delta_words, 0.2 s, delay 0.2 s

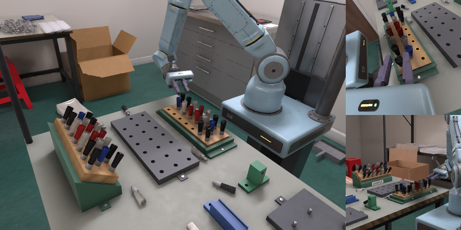R 37 418 832, 31 33 -89, -94 -1 -33, 25. Base. Camera 1307, 2 53 85, 100 -3 0

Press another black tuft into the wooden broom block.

R left 45 up 26 away 2 tipaway 4 ccw 2 tipleft 2 B500500500
